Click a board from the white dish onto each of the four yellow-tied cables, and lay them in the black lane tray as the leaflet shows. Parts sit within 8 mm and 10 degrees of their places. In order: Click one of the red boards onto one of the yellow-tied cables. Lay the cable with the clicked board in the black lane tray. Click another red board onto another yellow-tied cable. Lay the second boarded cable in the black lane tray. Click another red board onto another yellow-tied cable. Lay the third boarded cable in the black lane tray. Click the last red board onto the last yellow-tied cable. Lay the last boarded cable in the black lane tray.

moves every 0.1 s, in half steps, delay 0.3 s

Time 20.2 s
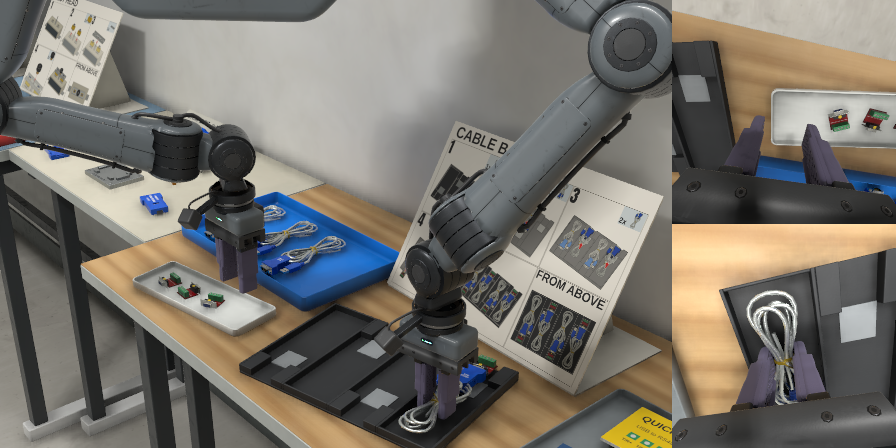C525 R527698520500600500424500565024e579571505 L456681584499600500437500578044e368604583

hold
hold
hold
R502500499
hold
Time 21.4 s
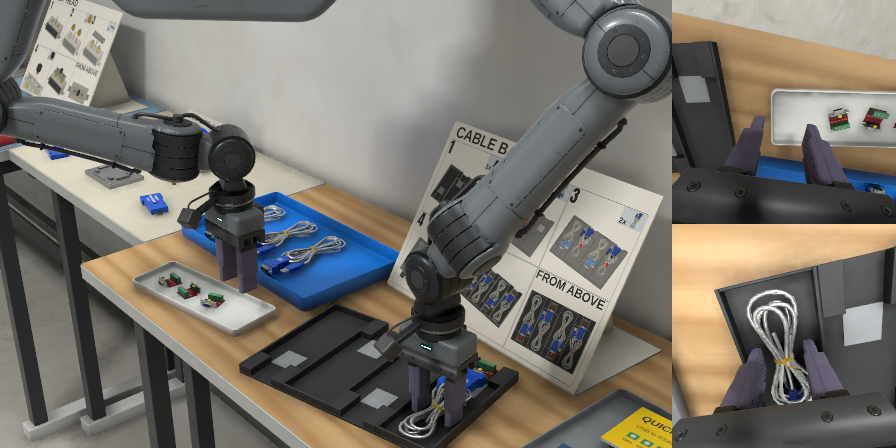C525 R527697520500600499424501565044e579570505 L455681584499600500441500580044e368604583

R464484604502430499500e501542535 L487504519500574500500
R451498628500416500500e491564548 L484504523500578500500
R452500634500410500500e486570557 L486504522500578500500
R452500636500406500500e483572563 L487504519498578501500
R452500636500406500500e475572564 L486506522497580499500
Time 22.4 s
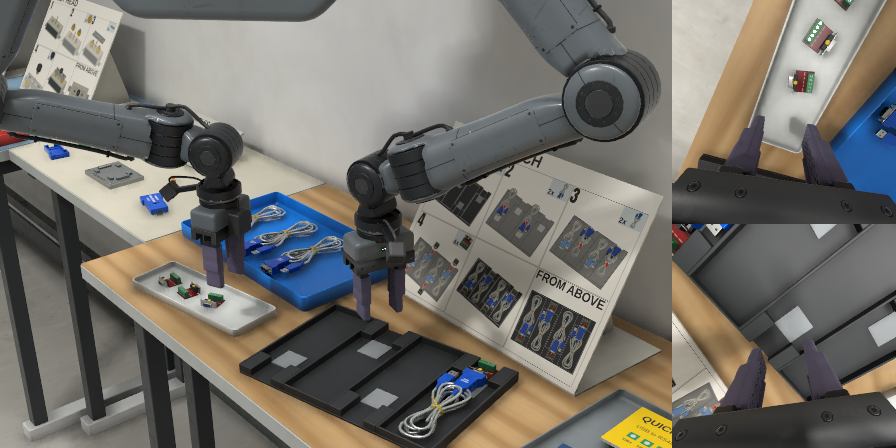C525 R509686571501600500413501451044e576591526 L449683593500600500558500582044e365602584

R450500635500408500500 L485504520498580501500
R450500635500408500500 L487506519498578501500
R454498635500408500500 L488506521500576500500
R454498625500414500500 L487504519500566500500
R460498609500424500500 L489504514498552501500
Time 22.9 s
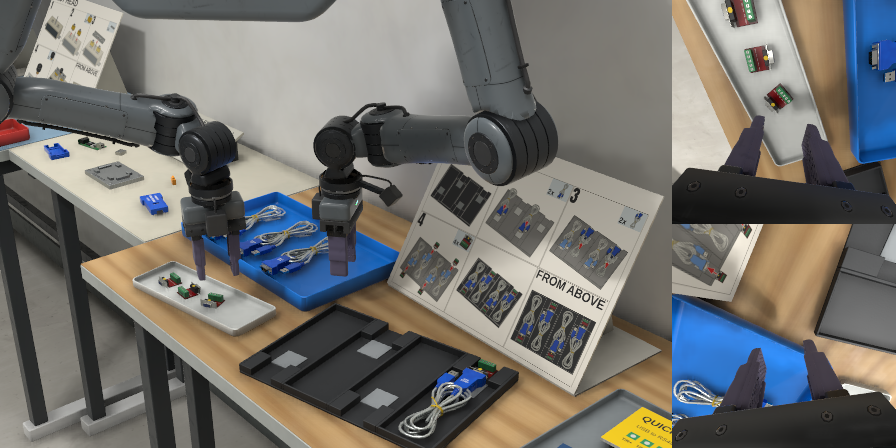C525 R495686609500600500483500401044e549610545 L445684599500600500598500519044e365602596

R474498578500444500500 L496502506497536499500
R484500547500466500500 L497502503499522498500
R491502519498484501500 L497502499500510500500
hold
hold
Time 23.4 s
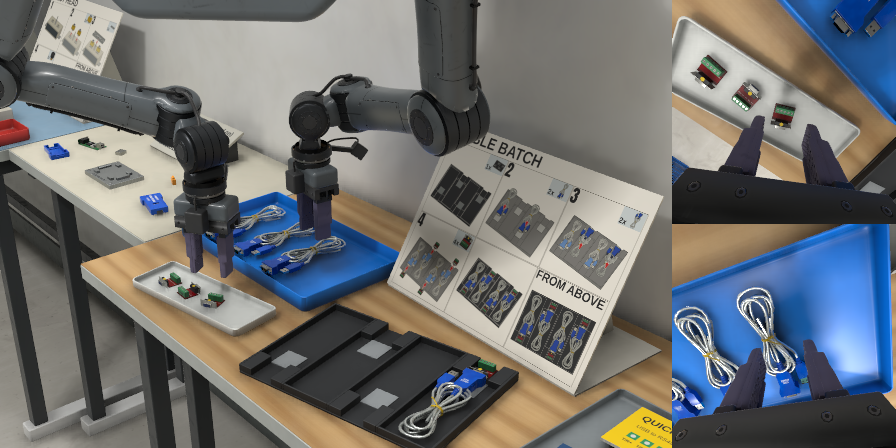C525 R484686642500600500557500418044e535611581 L443685604500600500592500461044e365598610

hold
R499516503501504502500 L502514499500500500493
R500532504 L502532499
R502548504502504499500 L502548499
R499556503 L500556500
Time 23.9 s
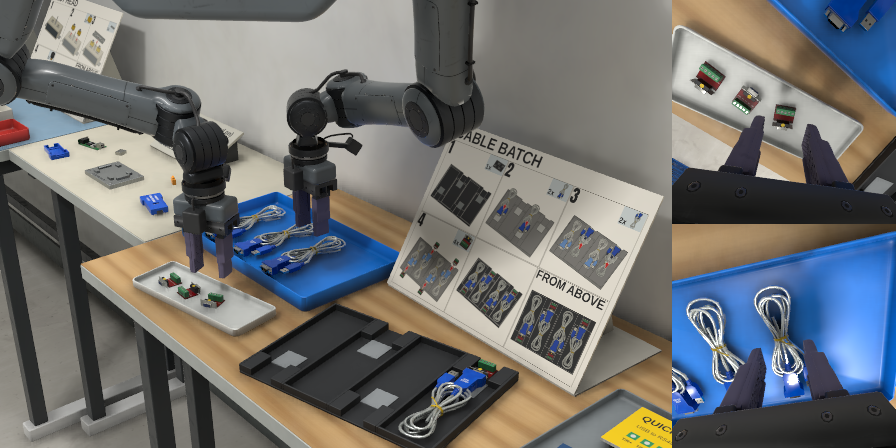C525 R483686643500600500561500421044e535610583 L442686604500600500591500459044e365598610

R499544503 L500544500
R501524502500500500460 L500524500499500498463
R500510500500500500460 L500510500
R500502500500500500460
R500500500500500500462
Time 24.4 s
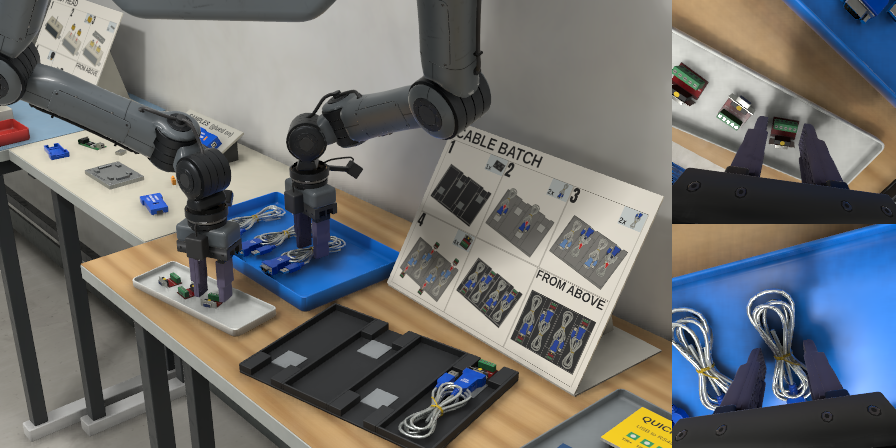C525 R483698644500600500559500419044e537609588 L442697604500600500591500458037e368599612

R500500500
hold
hold
hold
hold
hold
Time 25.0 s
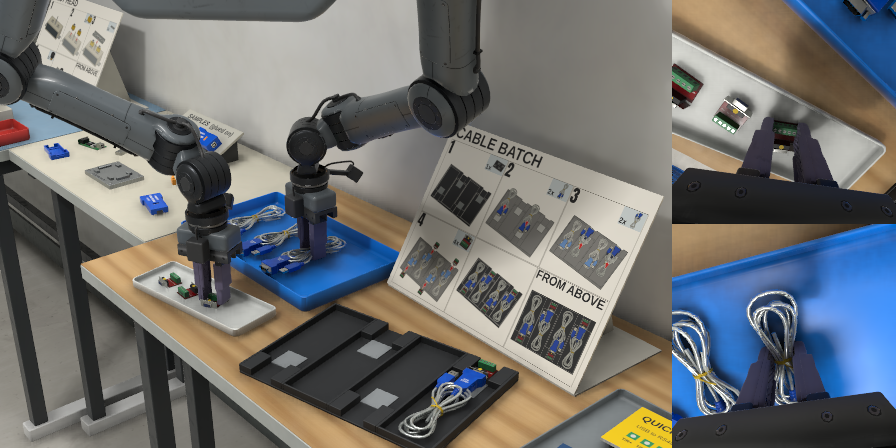C525 R483699644500600500559500419023e537608588 L443698604500600500591500458025e368599613

R499496498 L500486500
R499490498 L500464500500498500500
R500482500 L500440500501488502500
R501474502 L500430500501474502500
R500464500 L503450501500446500500
R499460498 L502480504500420500500
R496466491 L504494505501404502500e501516425
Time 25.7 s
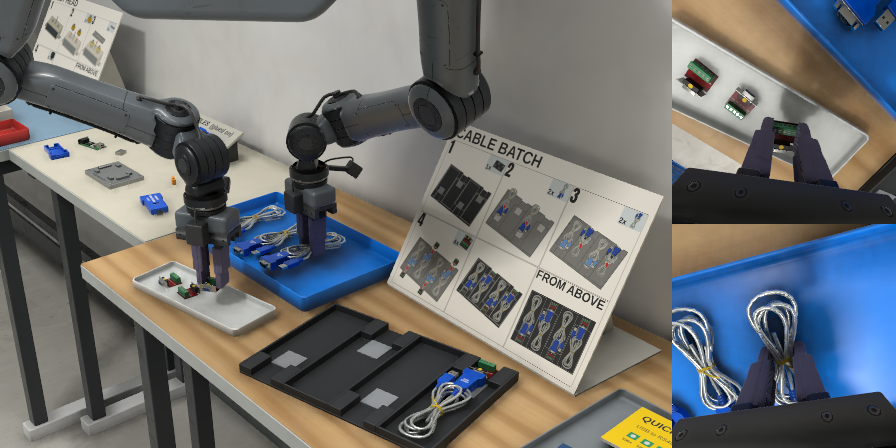C525 R483695644500600500559500419023e537609587 L443687604500600500595500468025e365599608

R492474484 L506498504501398502500
R487482473500498500500 L503500503500396500500
R483488468 L503500505502394499500
R483494468500498500500 L504500505502394499500
R486498474 L507500506500396500500
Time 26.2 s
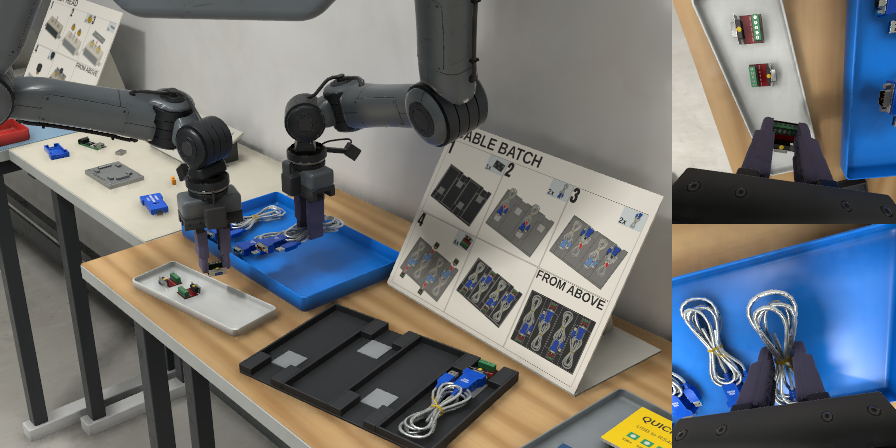C525 R481687640500600500559500419023e535610581 L444684605500600500584500554025e365602589

R492498482 L505498506500396500500
R495498489 L504498505501396502500
L504500505503398501500
L505500506503402501500
L510500508500420500500
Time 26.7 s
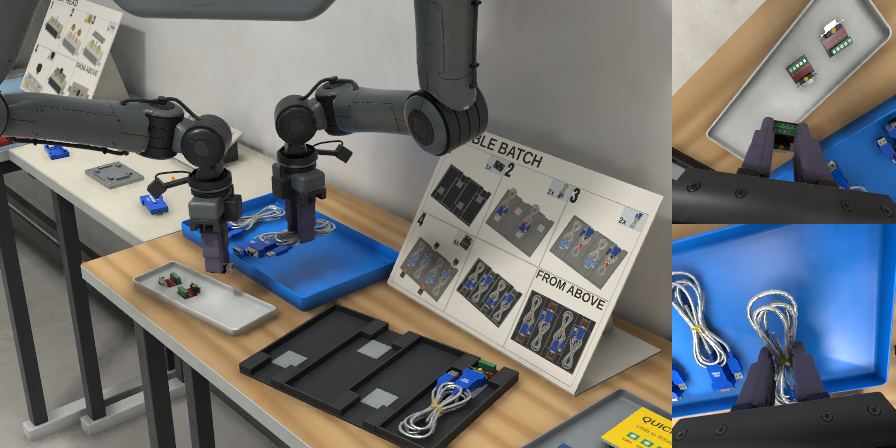C525 R478686634500600500560500420023e535612577 L445684606500600499499501600025e368603572

L515500513500442500500
L520500515502468499500
L522498519502488499500
L515498513
hold
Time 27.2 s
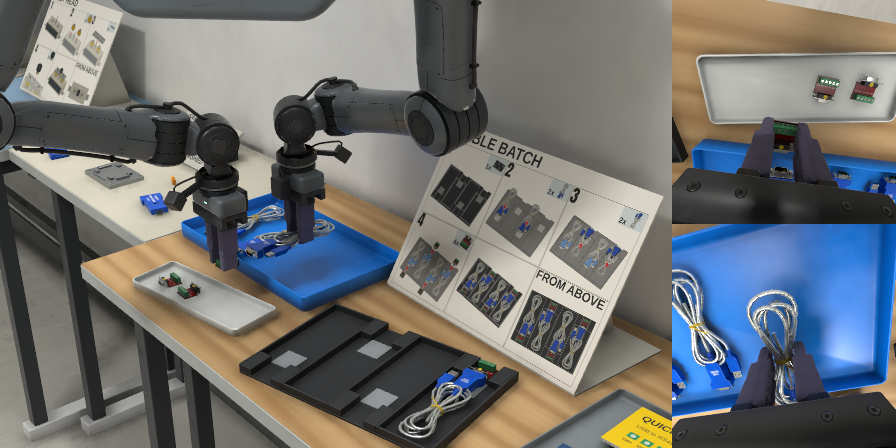C525 R478686634500600500560500420023e535612577 L448684609500600500438500578025e372604567

hold
L500500500
L503500501
L505500506500502500500
L505502511500504500500
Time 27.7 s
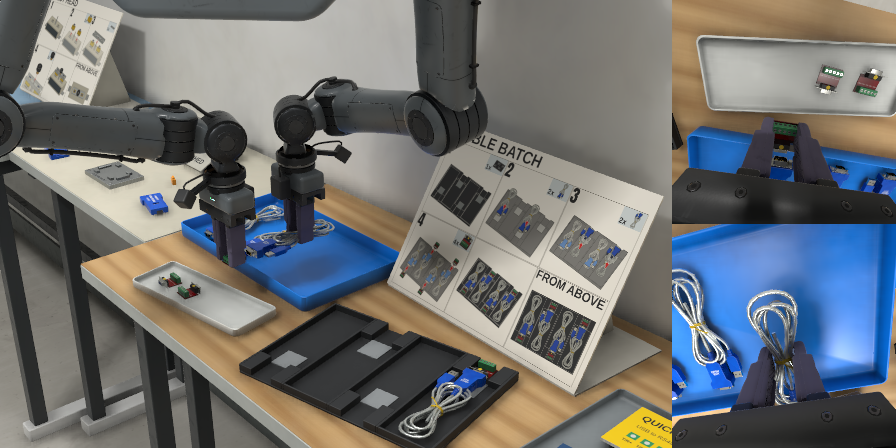C525 R478686634500600500560500420023e535612577 L450684610500600500437500577025e374605568

L507502510
L508500507
L506498504
L505498502
L502498504
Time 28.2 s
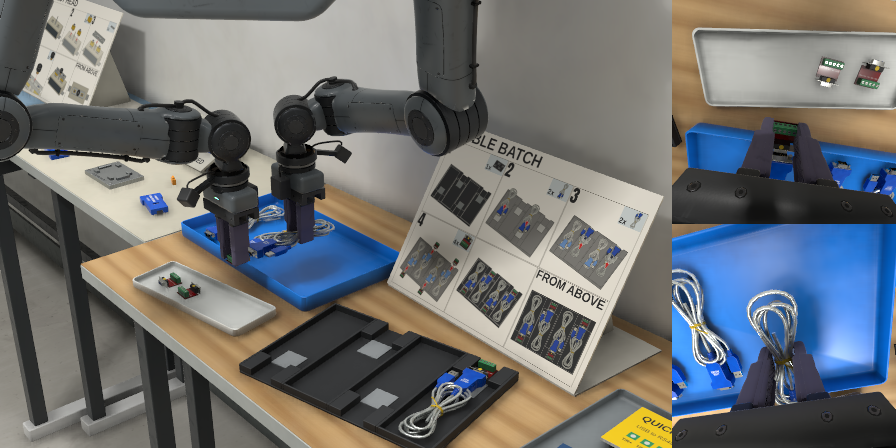C525 R478686634500600500560500420023e535612577 L452684612500600500438500579025e376606568

L501500506
L502502504
R499500498500498500500 L503504501
L507502506
L511498510
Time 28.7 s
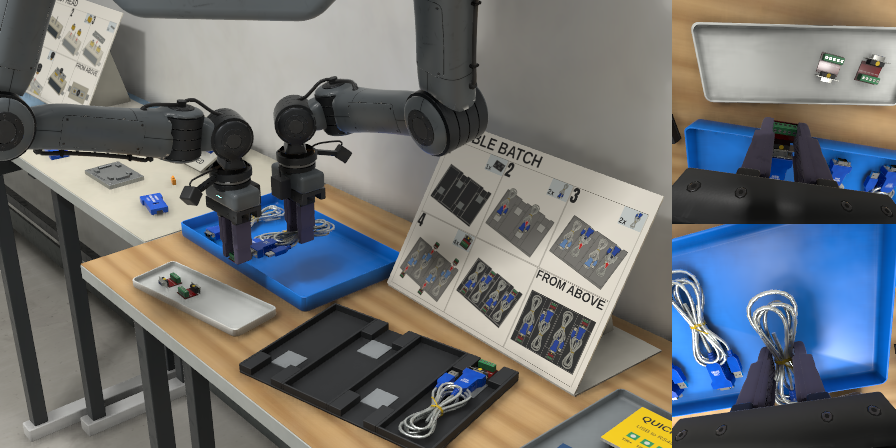C525 R478686634500600500560500420023e535612577 L452684613500600500438500579025e377606568

L517498512
L518498516
L518498516
L520496515
L517496514
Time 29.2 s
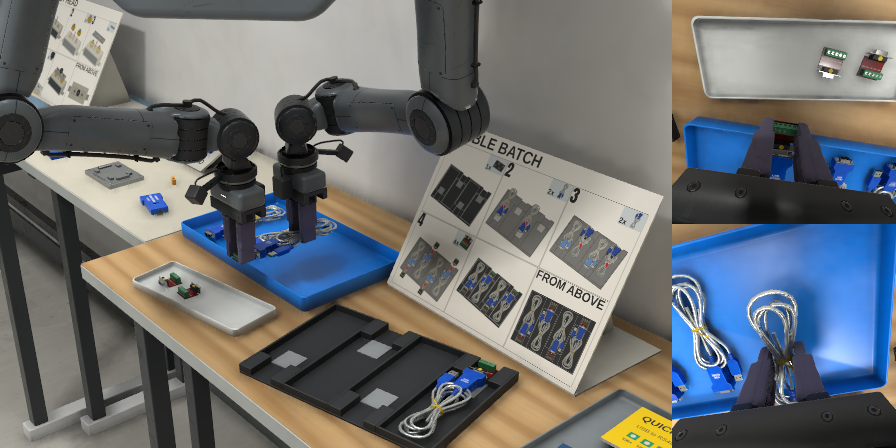C525 R479686635502600501560500420023e536611578 L454684615498600499438500579025e380608569

L515496513
L505494506
L497494497
L490496492
L487498491
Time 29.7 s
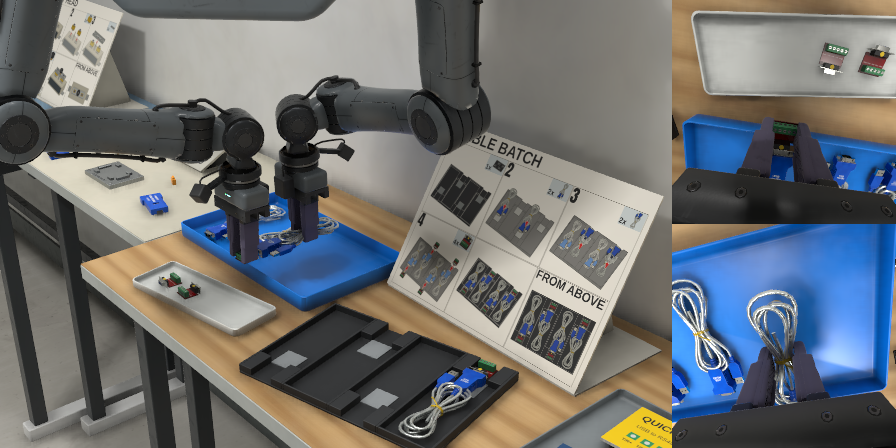C525 R480686635502600502560500420023e536611578 L455685615498600499438500579025e381608570

L490500493
L494500496
hold
hold
L500502500
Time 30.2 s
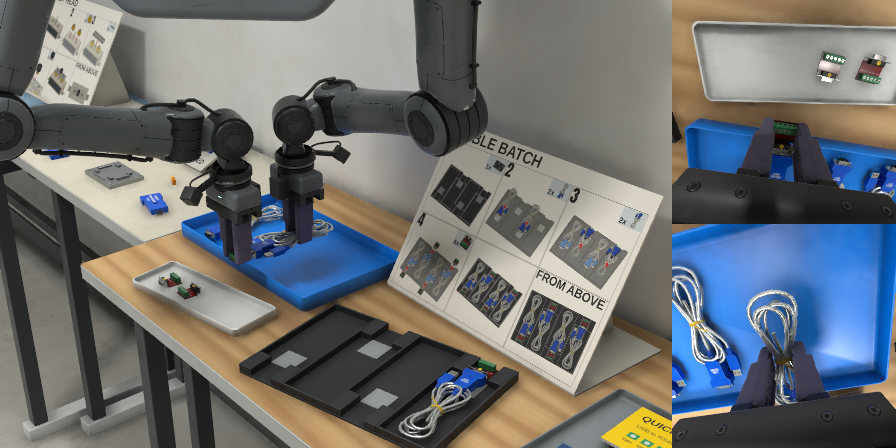C525 R477686634500600500560501420023e535612577 L452684613501600501438500578025e377606568

L503502503501500502519
hold
hold
hold
hold
hold
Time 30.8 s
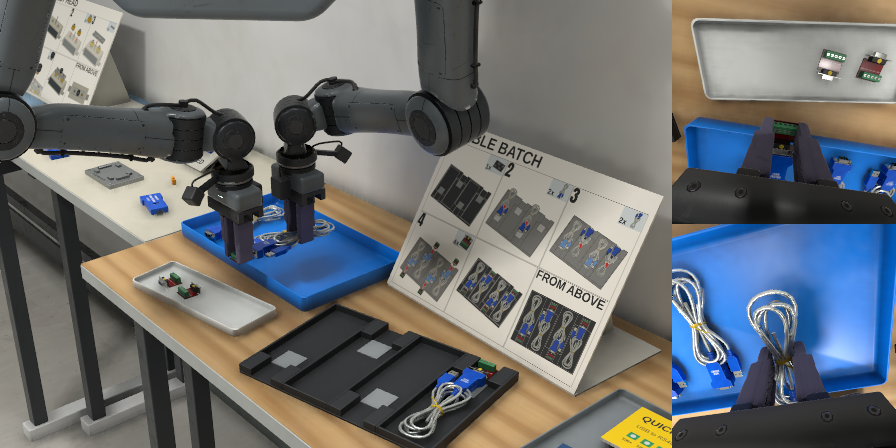C525 R478686634500600501560501420023e535612577 L453684614500600501438499578026e377607569

L497500499
L490496492
R501500497 L476494482
R506500484 L456490467
R515500467500498500500 L445488457
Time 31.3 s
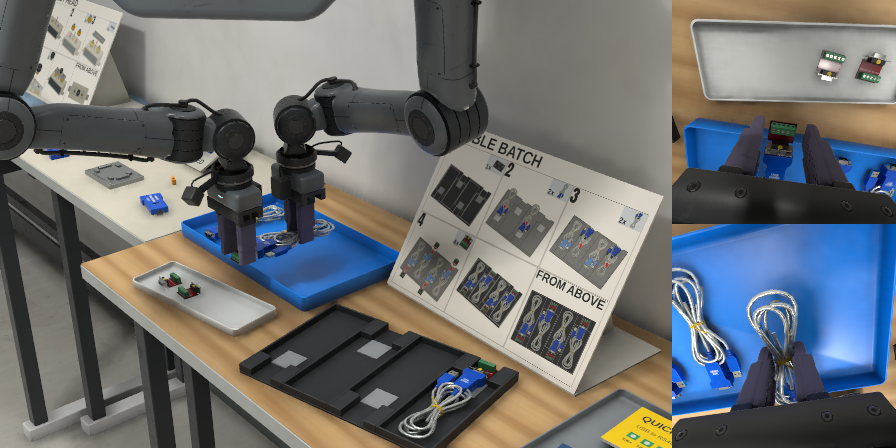C525 R478686634500600500561500420023e535612577 L452684613500600501438499578044e377607570

R533500432500496500500 L454490462
R549500405500494500500 L470494474
R559502385500492500500 L488496488
R561502375498492501500
R564500371497490499500 L500500500
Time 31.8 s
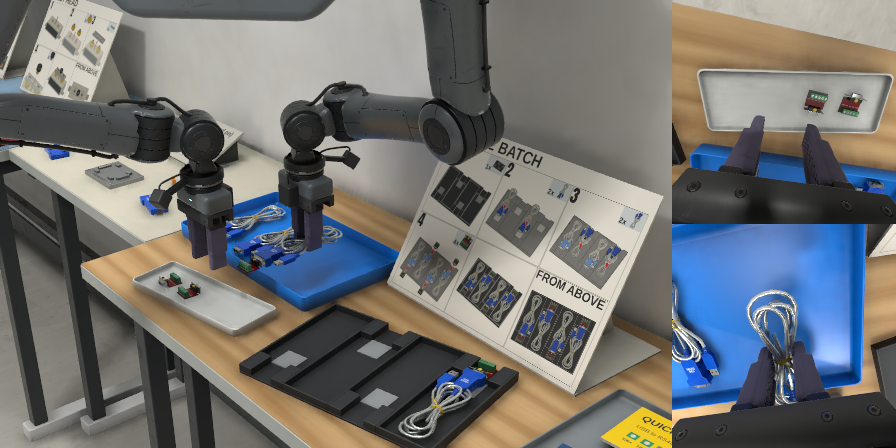C525 R483686623500600501562501422023e540612570 L441681605500600501438499578044e365600566

R562500372500490500500
R560502376500492500500
R560502378498492501500
R558504377499492503500
R559506378501492502500
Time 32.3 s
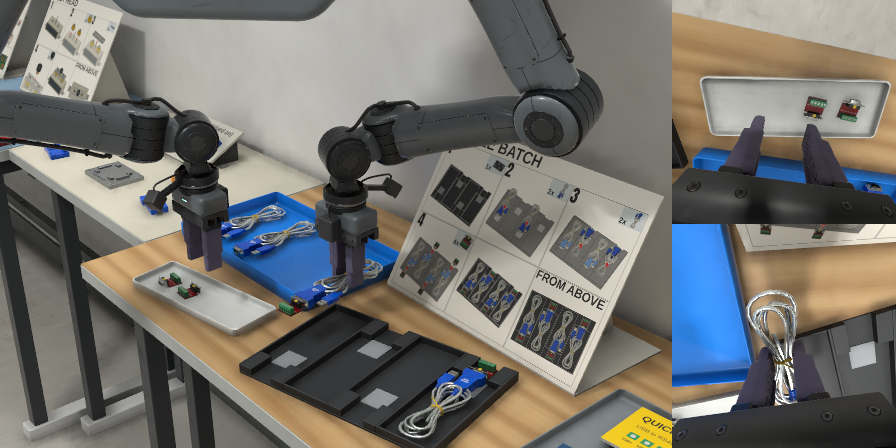C525 R500686589500600501569500427023e569603553 L440681603500600501438499578044e363598565

R559508385500492500500
R553512394500494500500
R540512420500496500500
R525508449502496499500
R513504476
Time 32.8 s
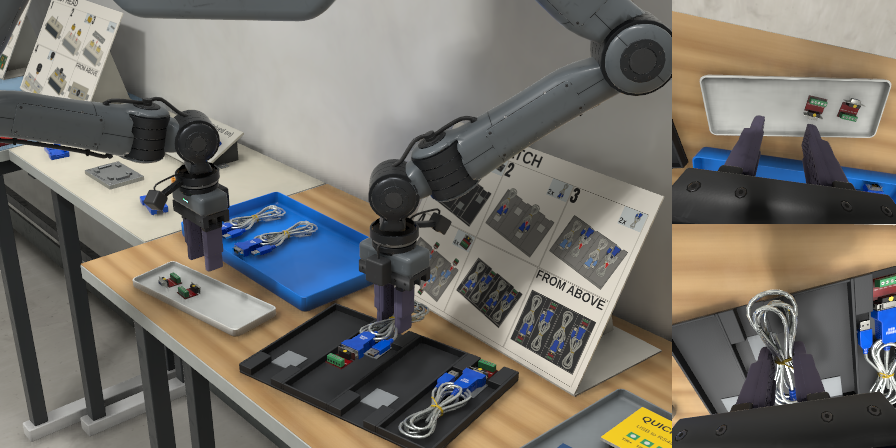C525 R516687556500600500574500433023e592585555 L440681604500600501438499578044e363598565

R503502492
hold
hold
R497512499
R497526499
R498536501498500501500
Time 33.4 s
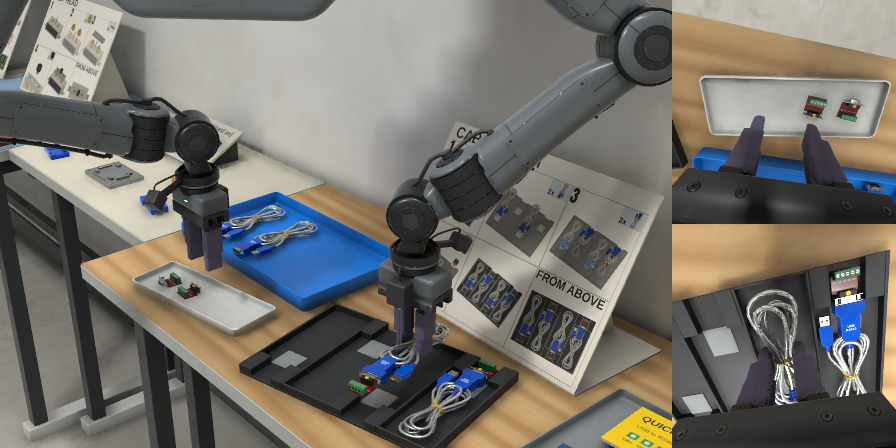C525 R522689546500600501575501434023e594582553 L440681604500600501438499578044e363598565

R500540500
R500532500
R500520500500500500521
hold
hold
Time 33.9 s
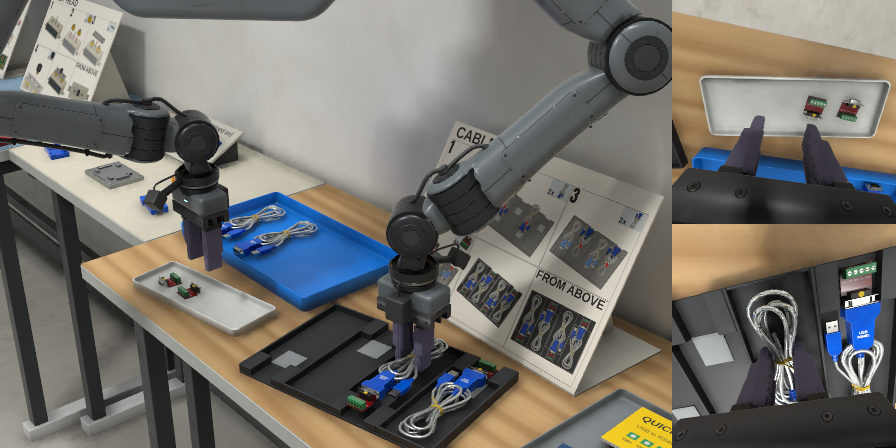C525 R521697546500600500575500434023e591585553 L440681604500600501438499578044e363598565

hold
hold
hold
hold
hold
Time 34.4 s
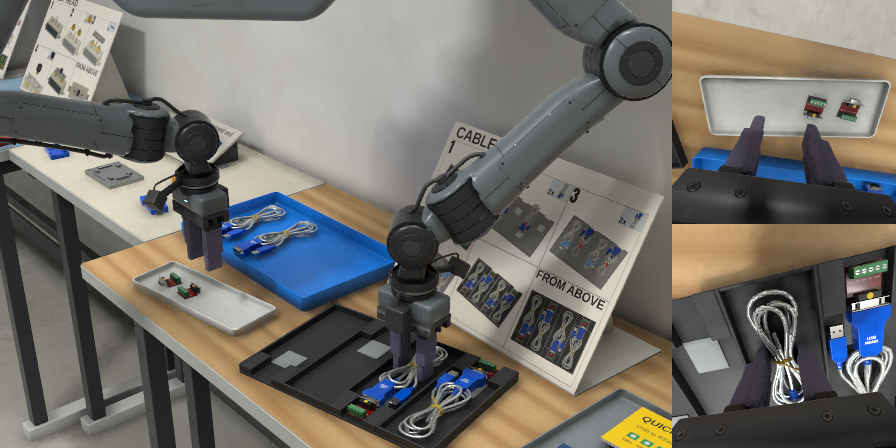C525 R521699546500600500575500434039e590587554 L440681604500600501438499578044e363598565

R500484500 L503500497
R499464503 L507502490
R495444518500502500500 L514504483500502500500
R490438540500504500500 L521504473
R480458575500506500500 L526506466500502500500
R471484606500508500500 L531508457
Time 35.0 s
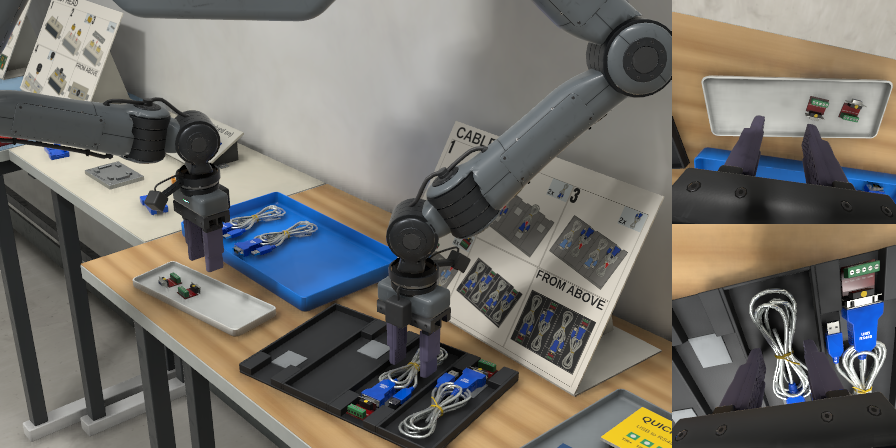C525 R521695546500600500575500434044e592585553 L441681603500600501438499578044e362598566

R466496623500508500500 L533508452497502499500
R468498622499510498500 L538508448497504499500
R469500624499510498500 L539508445
R466500632500510500500 L535508451500502500500
R465500639498510501500e416564552 L529508458500504500500
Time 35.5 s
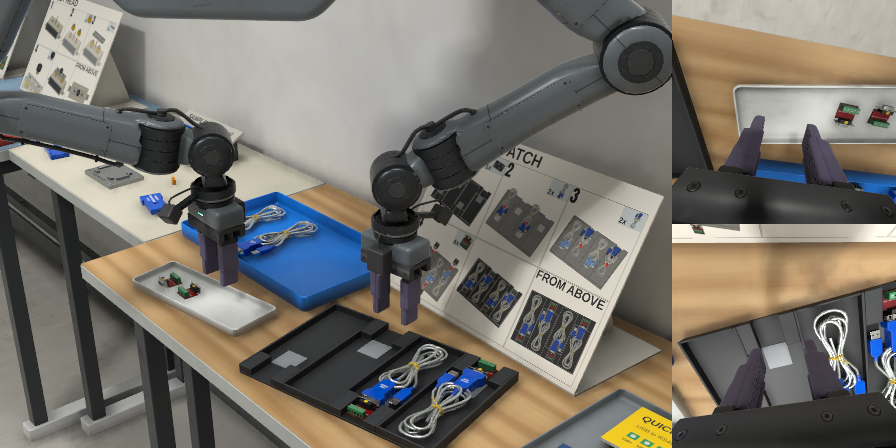C525 R514686572500600501571501429044e589588556 L449683591500600500440500580044e365602579

R465500639498510501500e412556571 L525506464
R467500634499510498500 L517504475
R467500621499510498500 L512500483
R474498596500506500500 L507500490
R483498563500504500500
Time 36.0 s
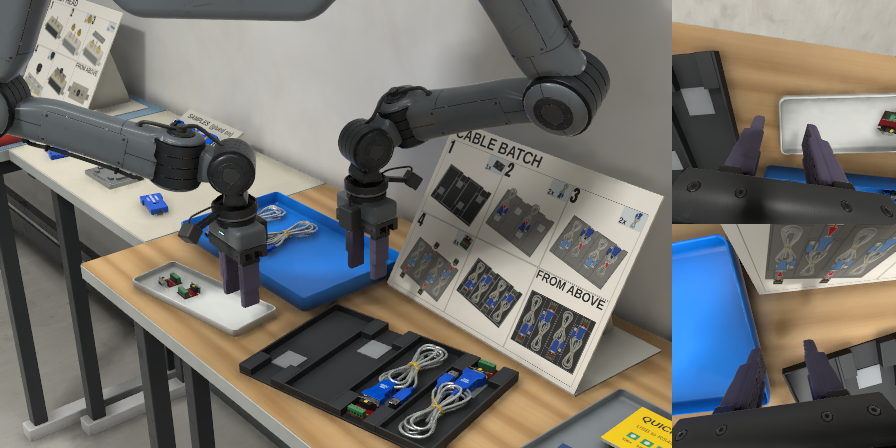C525 R505686606499600500564501423044e571602566 L457685580500600500442500581044e371605587

R492500530
R498500510
R501500502
hold
hold
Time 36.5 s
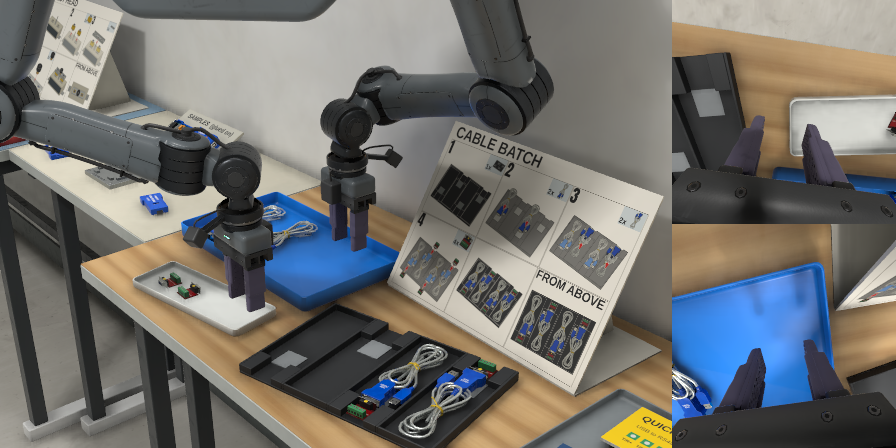C525 R499686628500600500559500419044e558605581 L459685577500600500442500581044e372606587

B503504500
B509513500
L497500503 B517525501
B525535501
B531542501
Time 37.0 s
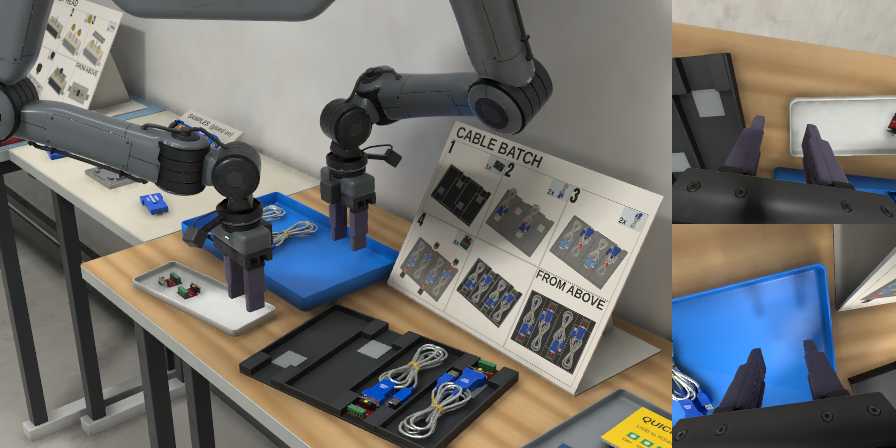C525 R498686629500600500559500419044e556605583 L458685579500600500442500581044e371606590

B534546501
B533546501
B529542501
B524534501
B517523501
